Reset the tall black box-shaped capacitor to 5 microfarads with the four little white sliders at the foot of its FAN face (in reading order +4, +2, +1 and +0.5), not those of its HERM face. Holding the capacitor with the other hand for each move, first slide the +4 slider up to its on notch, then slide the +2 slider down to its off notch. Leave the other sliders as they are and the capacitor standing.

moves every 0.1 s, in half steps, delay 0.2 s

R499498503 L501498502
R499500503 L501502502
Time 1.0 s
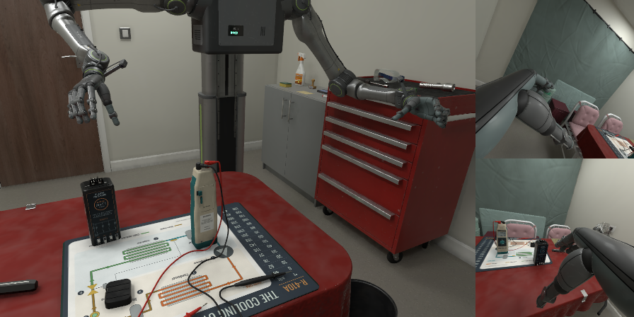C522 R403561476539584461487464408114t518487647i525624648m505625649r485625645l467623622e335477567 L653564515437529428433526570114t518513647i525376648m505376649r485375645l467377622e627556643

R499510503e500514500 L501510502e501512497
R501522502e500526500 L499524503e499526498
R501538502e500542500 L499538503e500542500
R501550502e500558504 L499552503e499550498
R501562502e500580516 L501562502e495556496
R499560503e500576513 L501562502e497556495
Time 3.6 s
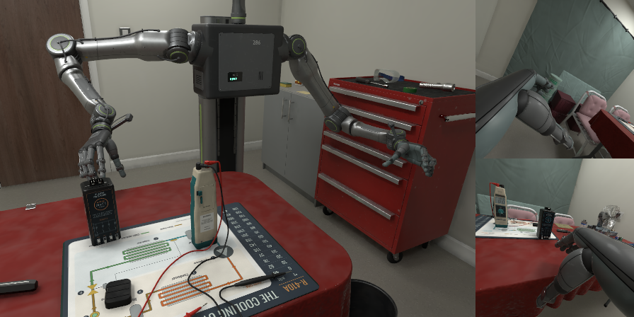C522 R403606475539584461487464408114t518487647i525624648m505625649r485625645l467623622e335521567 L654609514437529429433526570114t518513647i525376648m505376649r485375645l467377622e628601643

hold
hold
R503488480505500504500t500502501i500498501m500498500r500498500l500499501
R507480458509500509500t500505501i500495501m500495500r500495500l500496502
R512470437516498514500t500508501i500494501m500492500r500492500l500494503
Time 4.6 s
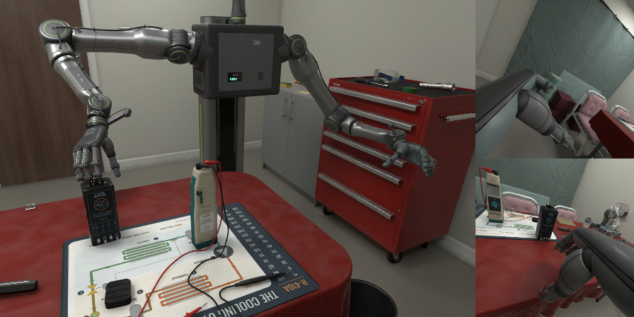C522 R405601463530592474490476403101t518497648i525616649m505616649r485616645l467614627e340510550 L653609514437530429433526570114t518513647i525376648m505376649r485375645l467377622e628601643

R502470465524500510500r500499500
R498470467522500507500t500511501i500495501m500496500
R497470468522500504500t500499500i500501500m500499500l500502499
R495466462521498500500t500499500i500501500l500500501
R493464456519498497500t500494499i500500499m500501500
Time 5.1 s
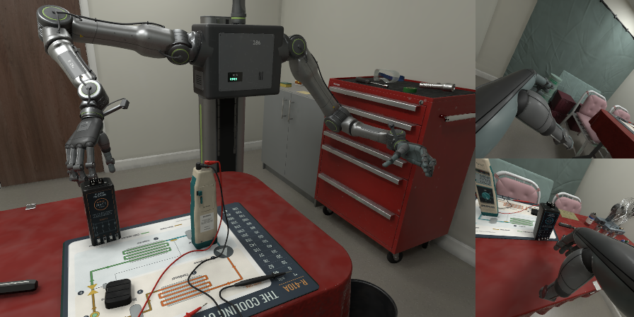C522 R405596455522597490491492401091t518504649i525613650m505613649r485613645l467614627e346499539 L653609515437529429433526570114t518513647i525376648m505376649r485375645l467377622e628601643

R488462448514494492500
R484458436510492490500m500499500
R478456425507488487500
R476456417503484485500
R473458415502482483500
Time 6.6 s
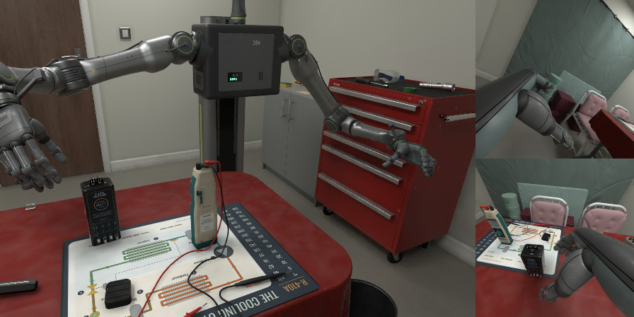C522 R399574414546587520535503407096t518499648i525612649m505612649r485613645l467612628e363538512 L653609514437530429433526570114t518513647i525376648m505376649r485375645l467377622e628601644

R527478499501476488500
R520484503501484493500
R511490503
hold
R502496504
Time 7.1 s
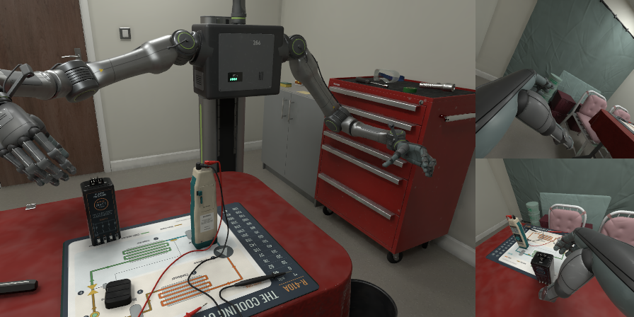C522 R405569413549582530553500415096t518499648i525612649m505612649r485613645l467612628e375538500 L653609515437529429433526570114t518513647i525376648m505376649r485375645l467377622e628601644

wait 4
R500496504
R501494506
hold
hold
hold
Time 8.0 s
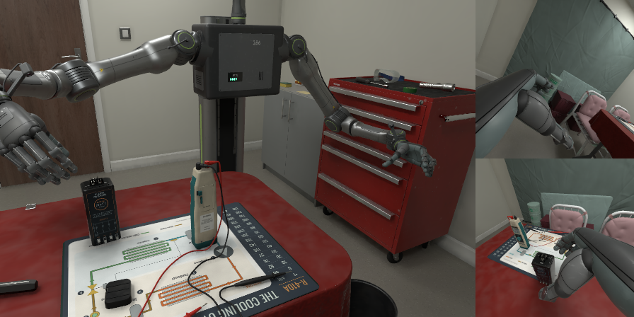C522 R405569413549582530553500415096t518499648i525612649m505612649r485613645l467612628e376538499 L653609515437530429433526570114t518513647i525376648m505376649r485375645l467377622e628601644

R512504496t500501500i500498500m500499500r500499500l500498501
R523514488t500505500i500495500m500495500r500495500l500497501
R537526480i500495500
R544536477502502499500t500502500i500499500m500499500r500496500
R548546484t500509501i500494501m500498500
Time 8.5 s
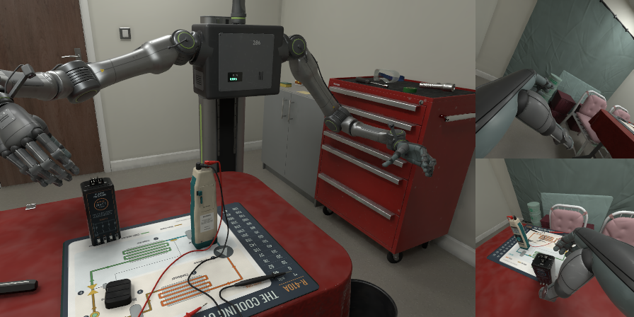C522 R407570412549582530553500415090t518502648i525609649m505610649r485610645l467610629e377539499 L653609515437529429433526570114t518513647i525376648m505376649r485375645l467377622e628601644

R547560495t500501500i500498500r500499500l500495501
R545568508t500504500i500495500m500495500r500496500l500494501
R539570518t500501499m500495500r500495500
R534564521t500503500i500496500m500495500r500495500
R529556521t500504500i500495500m500495500r500495500l500498500
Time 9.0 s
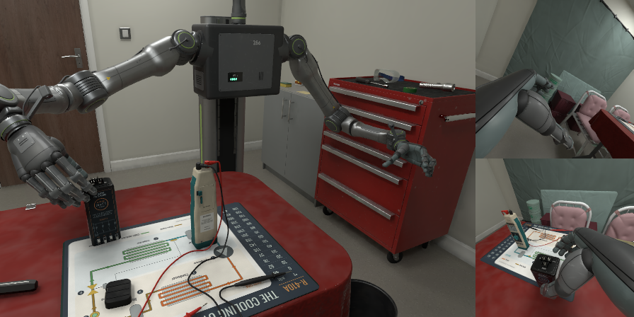C522 R417582409549582531552501415080t518507648i525604649m505605649r485606645l467604630e382546496 L653609514437529429433526570114t518513647i525376648m505376649r485375645l467377622e628601644

R523544517t500505500m500495500r500495500l500495500
R518534513i500495500m500495500r500495500l500494500
R509518509t500504500i500495500m500495500r500495500l500494500
R506508506t500504500i500495500m500495500r500495500l500494500
R502500504t500504500i500495500m500495500r500495500l500494500
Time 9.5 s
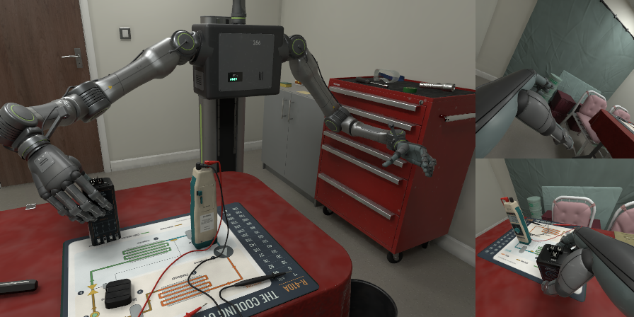C522 R422593412549582530552500415067t518513648i525597649m505598649r485598645l467598630e382554500 L653609515437529429433526570114t518513647i525376648m505376649r485375645l467377622e628601644

Rt500504500i500495500m500495500r500495500l500494500
Rt500504500i500499500m500499500r500495500l500494500
Rt500504500i500501500m500501500r500495500l500494500
Rt500504500r500501500l500495500
Rt500505500r500501500l500495500 Lt501500500i500499500
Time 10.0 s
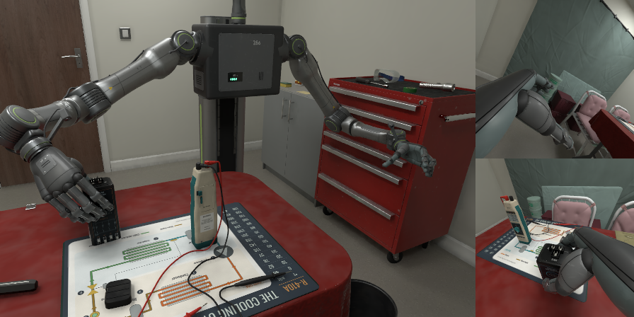C522 R422594412549582530552500415056t518519648i525592649m505592649r485591645l467588630e382555501 L654609515437529429433526570114t518513647i525376648m505376649r485375645l467377622e628601644

Rt500505500l500495500 Lt524485503i501492497m500495500r500499500
Rt500505500l500495500 Lt559451494i503474486m500483497r499489497l499497498
Rt500504500l500495500 Lt570416472i505464478m500465491r498481493l494490493
Rt500502500i500498500m500499500l500508500 Lt541396449i506460468m500456481r495463479l489482485
Rt500510498i500494499m500497499r500498500l500511500 Lt496410447i504473475m501462476r496471482l488480482
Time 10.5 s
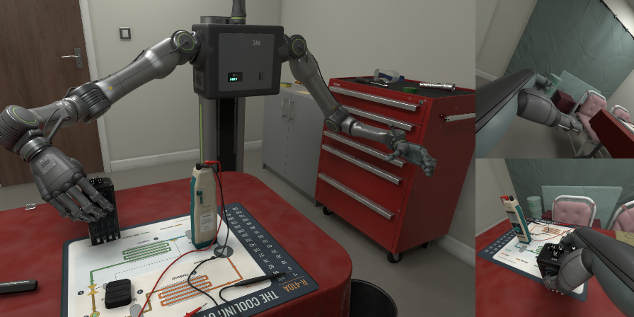C522 R422594413549582530552500415051t518525648i525593649m505594649r485592645l467580630e382555501 L653609515437529429433526570104t561485648i527361642m505364648r485368643l466376622e628601644

Rt501519496i500489499m500494499 Lt475445467i502488487m501479483r496475480l491486487
Rt501522494i500488498m500494498r500497499 Lt480478488i500500499m500491491r498489490
Rt501523494i500487498m500493499r500496499 Lt492497502i501503503m500511510r499497497
Rl500498500 Lt493509513i502514512m500571528r502537523l501512509
Lt485517518i504520515m501622497r506601515l509560519
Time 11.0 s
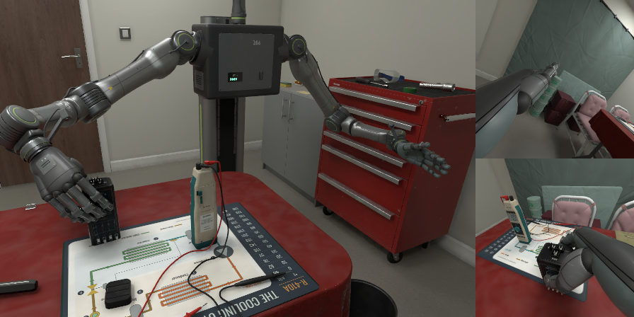C522 R422594413549582530552500415047t518527648i525591649m505592649r485592645l467590630e382555501 L653609515437529429433526570035t572380590i531335622m505319623r479329618l453357606e628601644

Lt474523517i503522514m501613445r509621465l518595490
Lt474516510i502517509m498561427r507584432l518582448
Lt484510503i501508503m499513453l515537441
Li500503501m501500486
Lt500503500m500500496r500500492l501500492
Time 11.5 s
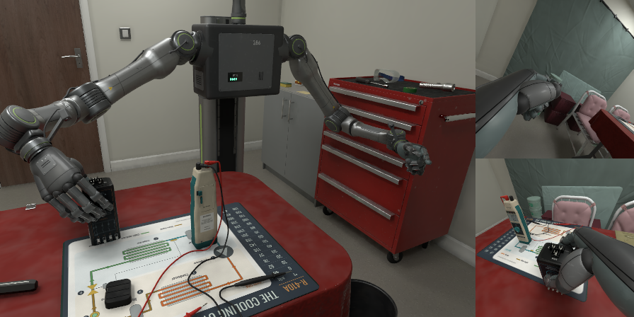C522 R422594413549582530552500415047t518527648i525591649m505592649r485591644l467588630e382555501 L653609515437530429433526570000t542403613i534368645m506453584r488457586l473457585e628601644

Rt502523494i499487498 Lr500498494l500499497
R501494506t503538487i499479495m500489497r500495499 L496498500499500498500t500502500
R503482514t504540486i499478495m500488497r500494499 L481496490496504493500t500501500i501496498r500499498l500499499
R505470527498502501500i500477495 L460494476493510488500t499501500
R511458546498506501500 L439490462490514481500t499500500
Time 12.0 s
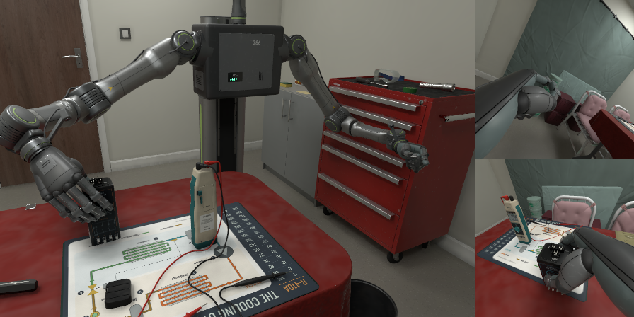C522 R422594413549582530552500415046t518527648i524591649m505591649r485591644l467588630e381555501 L653609514437530429433526570000t540407612i534373647m506453576r488455570l474455565e627601644

R517454561498512501500 L425490456488518477500
R525462577500518500500 L421490454489518474500
R531474583500524500500 L423490453490518476500
R539486586502528499500 L425488452490518476500
R550492582502532499500 L420490452489518474500
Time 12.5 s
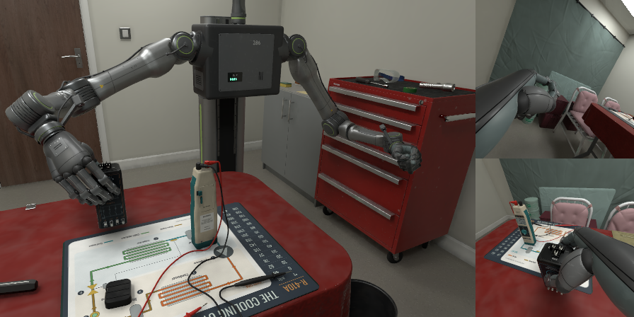C522 R425587423550582526546500411046t519528648i525591649m504591649r485591644l467588630e369553512 L639608506434534433446540574000t539407612i534374648m506453576r488455570l474456565e623605636

R562494578502534499500 L415488448488520473500
R573494570502536499500 L413488447487520471500
R579492560504536498500 L413488447487520471500
R585492552504536498500 L413488447487520471500
R591492547505538497500 L409488444487522471500
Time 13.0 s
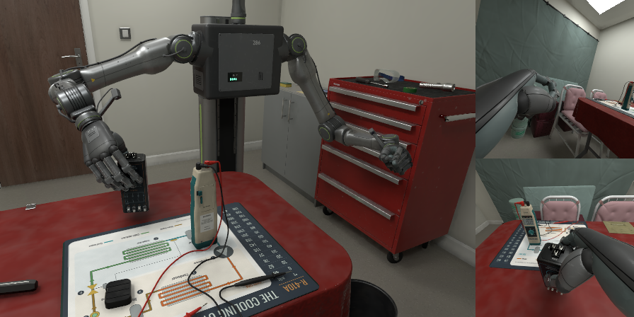C522 R437587438555583514523501403046t519528648i525591649m504591649r485591644l467588630e355547527 L622606495433542439466555576000t539407612i534374648m506453576r488455570l474456565e616608624

R597494541505538497500 L405486442487522471500
R604492533506540499500 L403486441486522469500
R606492525508540498500 L404486442486522469500
R610492514508538498500t502539486 L405486444487522471500
R611494504510536497500 L407486445487522471500
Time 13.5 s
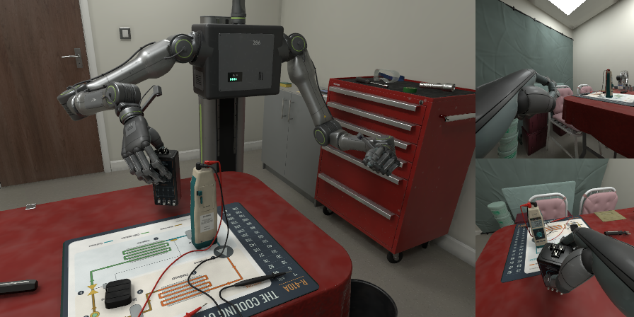C522 R457587446558582502495505400046t519528648i525591649m504591649r485591644l467588630e361560527 L602604483434551445491567573000t539407612i534374648m506453576r488455570l474456565e607609608

R613494492512534498500 L406486443487522471500
R618496480516532496500 L401484442486524469500
R623498467518530495500 L396484437485524467500
R622500453520526494500 L392486433484524466500
R619500443520522494500 L393494430485522467500
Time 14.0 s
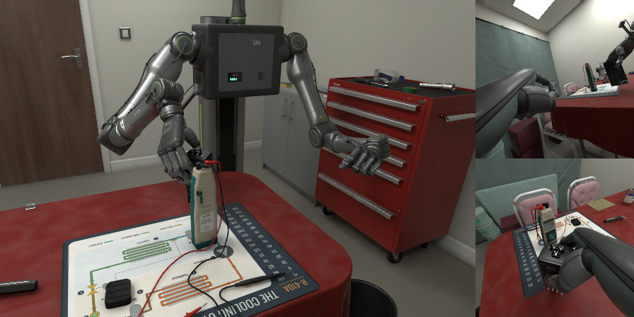C522 R480587444559580493470514406046t518528648i525591649m504591649r485591644l467588630e395588517 L582603470437560450518573566000t539407612i534374648m506453576r488455570l474456565e598606592

R614498437520520494500 L392504428486522469500
R607498437517518493500 L395518431487520471500
R596498442515516494500 L399534438488518477500
R582498450513514495500 L408548447490514481500
R565498461512512496500 L422558460493510488500
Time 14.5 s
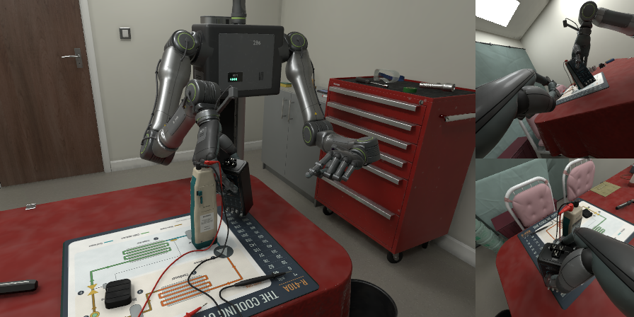C522 R504587431562578494456528415046t518528648i525591649m504591649r485591644l467588630e433594506 L560604455444568453544572553000t539407612i534374648m506453576r488455570l474456565e586598573

R547496473 L439558471495506491500
R526496486504504498500 L458552484
L471540493498500496500
R503494501500502500500 L486522499
L494508501
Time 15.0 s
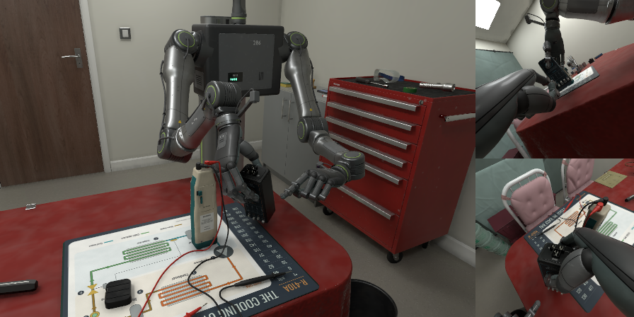C522 R515588424564577495452535420046t518528648i525591649m504591649r485591644l467588630e449590502 L546616447447571454553571547000t539407612i534374648m506453576r488455570l474456565e577592564

hold
hold
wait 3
L501494506
L501492506
hold
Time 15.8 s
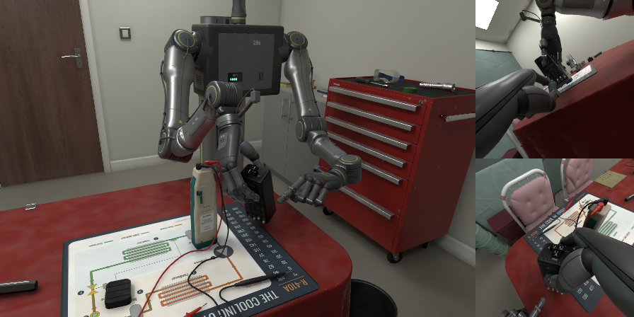C522 R515588424564577494451535420046t518528648i525591649m504591649r485591644l467588630e450589501 L544619446447571453554570547000t539407612i534374648m506453576r488455570l474456565e576591563

hold
L500496504
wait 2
L489508501
L479518495
L475520486
L475514479
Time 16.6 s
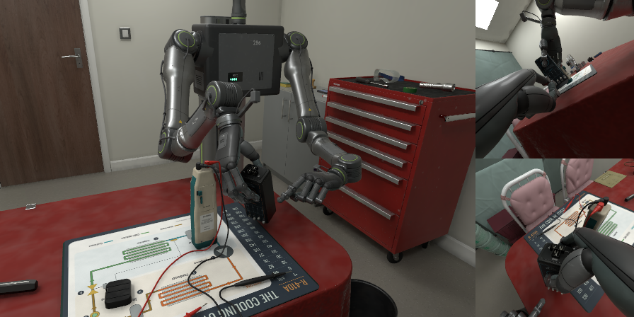C522 R515588424564577494451535420046t518528648i525591649m504591649r485591644l467588630e450590501 L544618447447571453554570547000t539407612i534374648m506453576r488455570l474456565e576591563

L483504482
L490494490
L495486496
L496482497500500500500
L496482497
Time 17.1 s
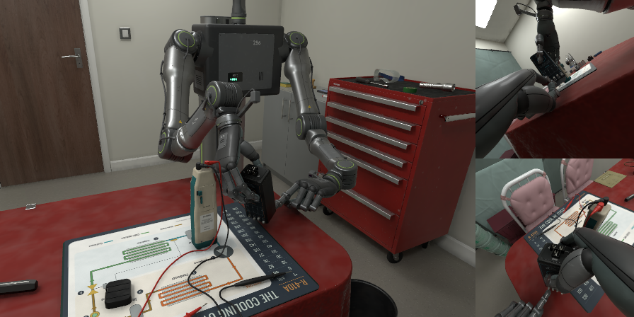C522 R515588424564577494451535420046t518528648i525591649m504591649r485591644l467588630e450590501 L540622443447571453553570547000t539407612i534374648m506453576r488455570l474456565e574587559

L495484496i500496497
L495484496i500494497
L496486497i500493496
L498488501i500493495
L497490504
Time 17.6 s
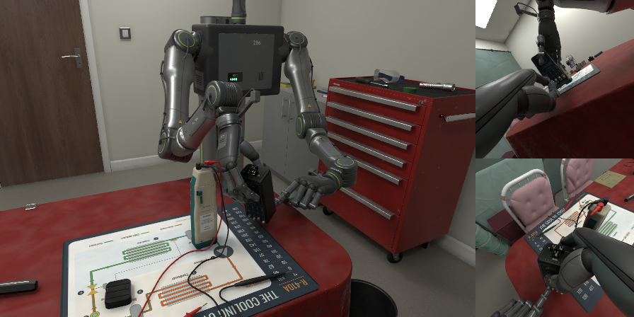C522 R515588424564577494451535420046t518528648i525591649m504591649r485591644l467588630e450589501 L539619441447571453554570547000t539407612i534375648m506453576r488455570l474456565e574586557

L501492511i500492494
L505492518i501491494
L506486524i501491494
L507482526
Rt504539486i499477495m501488497r501494499 L504486520i500499500
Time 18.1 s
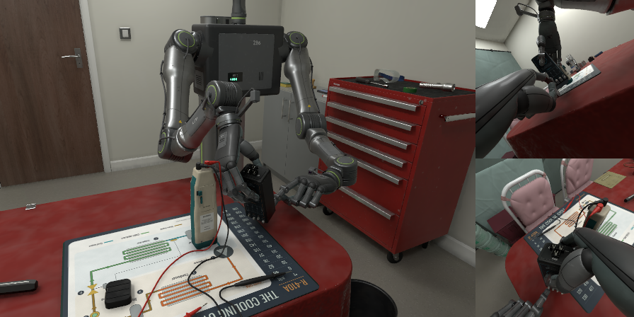C522 R515588424564577494451535420046t518528648i525591649m505591649r485591644l467588630e450589501 L539618442447571453554570547000t539407612i533374644m506453576r488455570l474456565e574587558

Li500502503
hold
Li500504503
Li500501502
hold
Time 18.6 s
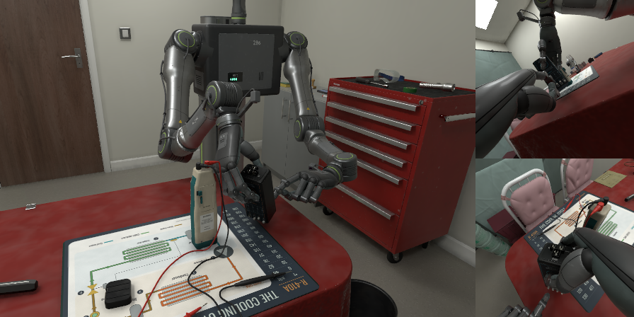C522 R515588424564577495451535420046t518528648i524591649m505591649r485591644l467588630e450590501 L540616445447571453553570547000t539407612i534369643m506453576r488455570l474456565e573590562

L496492505i500499500
L487486500
L480482497
L478484493
L481488490
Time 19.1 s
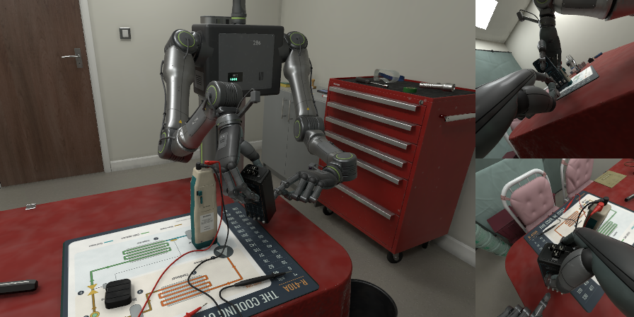C522 R515588424564577495451535420046t518528648i524591649m505591649r485591644l467588630e450590501 L539616445447571453553570547000t539407612i534370645m506453576r488455570l474456565e573590562

L484496488
L490500490
L495502496
L498506501
L500510504
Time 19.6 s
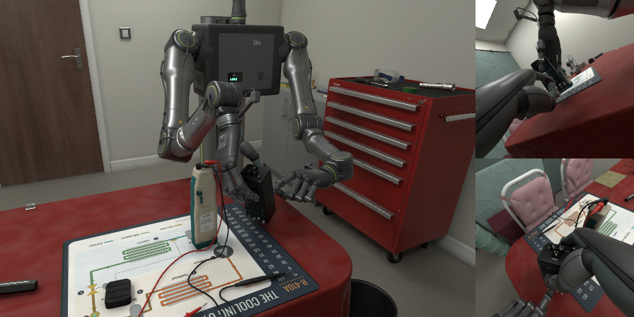C522 R515588424564577494451535420046t518528648i524591649m505591649r485591644l467588630e450590501 L535614442447571454553570547000t539407612i534370644m506453576r488455570l474456565e571588559

L500512504
L501514506
L501514506
L501514506
Rt506539486 L501514506i499503501
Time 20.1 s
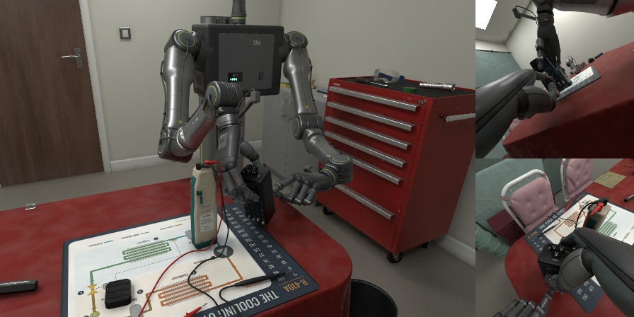C522 R515588424564577494451534420046t517528648i524591649m505592649r485592645l467588630e450590502 L535617442447571453553571546000t539407612i535368644m506453576r488455570l474456565e571587559

Li499504502
L502500508
L508490514i499504502
L516486526i499505502
R499492503 L526486536
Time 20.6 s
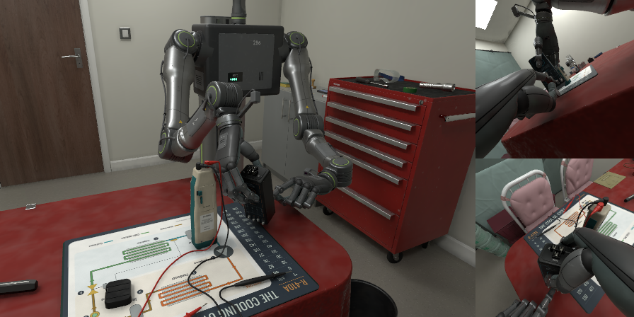C522 R515588424563577494451534420046t517528648i524591649m505592649r485592645l467588630e450590502 L536619442447570453553571546000t539407612i535367644m506453576r488455570l474456565e571588559

L526488536
L519492526i500499499
Li501498499
hold
hold
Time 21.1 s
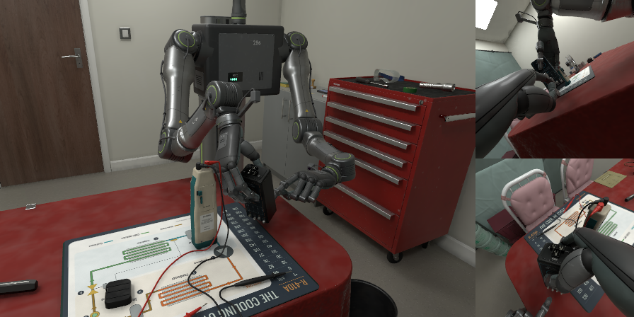C522 R515588424564577494451535420046t519528648i524591649m505591649r485591644l467588630e450589501 L540617448447571453553570547000t539407612i534372645m506453576r488455570l474456565e572593565

Li500499500
R497494506 L502496504
R480492518496498502500 L513492511
R458492531493494504500 L524486519
R433492549488488507500 L537480532
R413490562486484508500 L547476541
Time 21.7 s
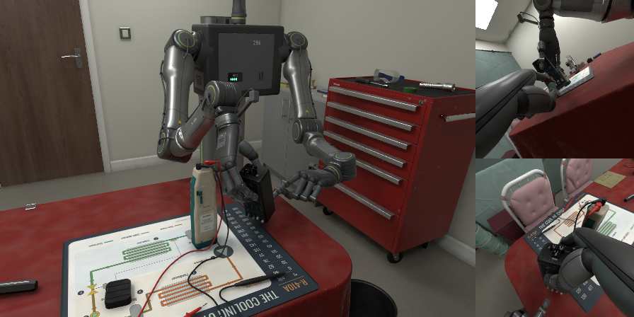C522 R514588425564577494451534419046t519528648i524591649m505591649r485591644l467588630e449590502 L541617448447571453553570547000t539407612i534369645m506453576r488455570l474456565e572594565

R399490574484480508500 L557474547
R389488577481478508500 L563470550
R381490575481476508500 L567470553
R377490567481474508500 L565468554
R379492553483470507500 L563472550
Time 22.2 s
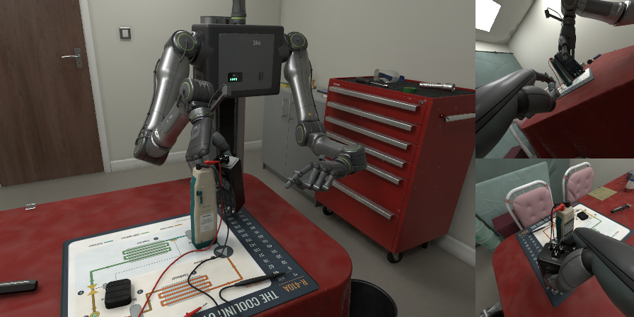C522 R494587438560580492460521411046t519528648i524591649m505591649r485591644l467588630e427595508 L552612457448571453554570547000t539407612i534369645m506453576r488455570l474456565e578598572

R383492540485468506500 L557474544
R388494523488466504500 L550478539
R390494511490466503500 L544480536
R391492499491464500500 L537482532
R389492487491460500500 L533484528
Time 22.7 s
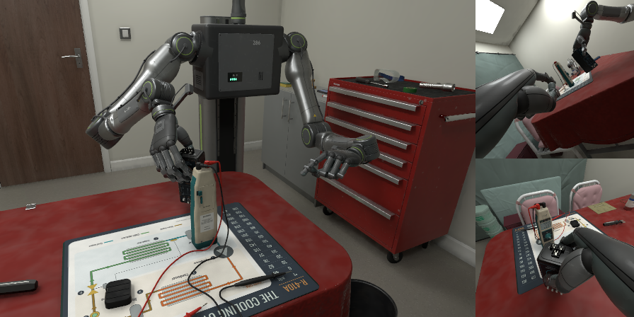C522 R470587447558581496480509402046t519528648i524591649m505591649r485591644l467588630e385583519 L564607466447571453553570547000t539407612i534369645m506453576r488455570l474456565e586602579

R385492475493458499500 L528488523
R391492465493460499500 L520490516
R399492459493462499500
R409490456493466499500
R416492449493466499500
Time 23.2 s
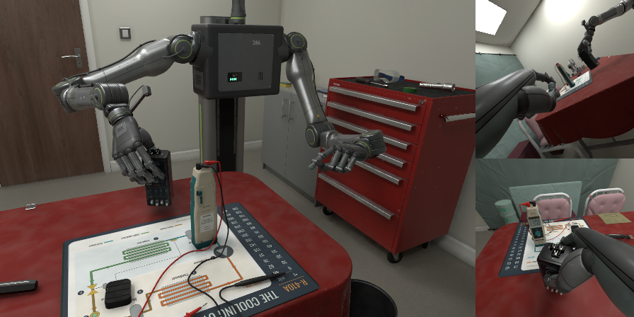C522 R447587444557582509510504401046t519528648i524591649m505591649r485591644l467588630e357554528 L570604471447571453553570547000t539407612i534369645m506453576r488455570l474456565e592603583

R423492446496466500500
R433492438496464500500t502539486
R445492430496466500500
R455492424496466500500
R464498424498470501500
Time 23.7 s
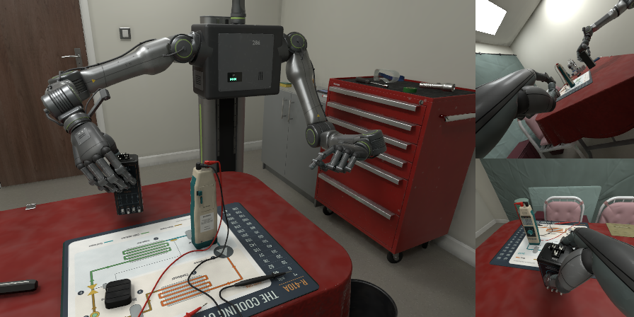C522 R431587432553582521535501406046t519528648i524591649m505591649r485591644l467588630e357548525 L570604471447571453554570547000t539407612i534369645m506453576r488455570l474456565e592603583

R472506426498472501500
R479514434499478503500
R485520447
R491522462499494503500
R496520480
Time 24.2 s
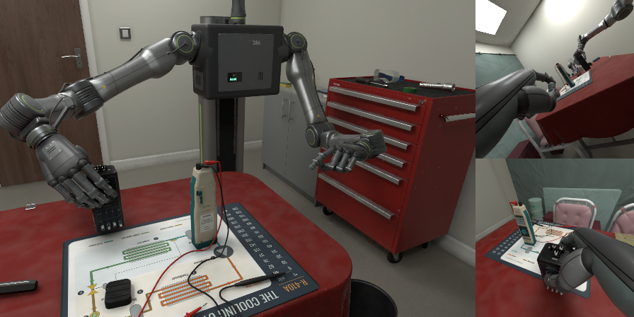C522 R423589417549582530553500415046t519528648i524591649m505591649r485591644l467588630e374554507 L570604471447571453554570547000t539407612i534369645m506453576r488455570l474456565e592603583

R499514494
R501508502
R502502504
R502498504
hold
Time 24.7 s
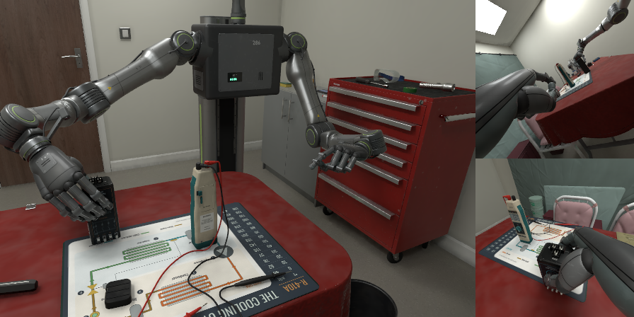C522 R422593413548582531554500416046t519528648i524591649m505591649r485591644l467588630e381555501 L570604471447571453553570547000t539407612i534369645m506453576r488455570l474456565e592603583

hold
hold
hold
L501500502
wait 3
R499498503500498500500t501534489i500481496m500490497
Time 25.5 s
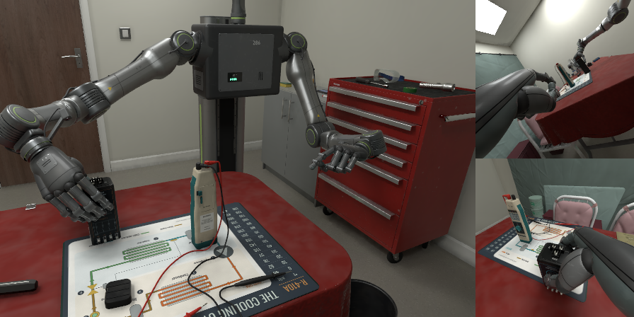C522 R422594413548582531554500416046t519528648i524591649m505591649r485591644l467588630e381555501 L570605471447571453553570547000t539407612i534369645m506453576r488455570l474456565e592603583

Rt500515497i500492499m500496499r500498500
Rt500499500i500501500m500501500r500501500
R502498504l500501500
Ri500501500m500501500r500501500l500502500
Rt500500499i500501500m500501500r500501500
Rt500499500i500502500m500502500r500503500l500503500
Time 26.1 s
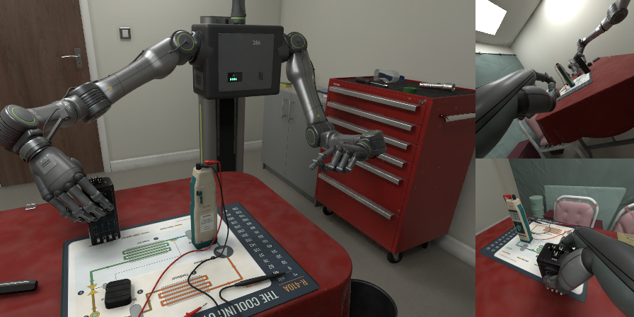C522 R422594413548582531555500416050t519525648i524593649m505593649r485592645l467589630e382555500 L570605471447571453553570547000t539407612i534369645m506453576r488455570l474456565e592603583

Rt500494500i500506500m500506500r500506500l500507500
Rt499486500i500509500m500509500r500509500l501507500
Rt499489500i500506500m500506500r500506500l501506500
Rt499494500m500502500l500505500
Ri501499500m500499500r500499500
R499494503t500499500i501500500m500501500r500501500l500504500
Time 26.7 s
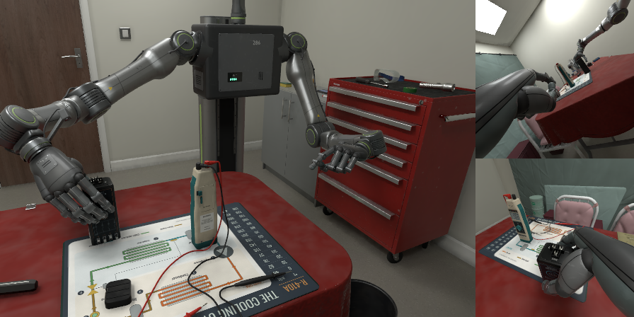C522 R422594413547582531555500416070t518513648i524601649m505601649r485600645l468598630e382555500 L570605471447571453553570547000t539407612i534369645m506453576r488455570l474456565e592603583

R496482500t500495500i500504500m500504500r500504500
R489466497t500492500i500508500m500508500r500508500l501505500
R482442492t500490500i500509500m500509500r500509500l500507499
R473422487m500506500
R464400487i500502500m500502500l500505498
R455388492l500503499
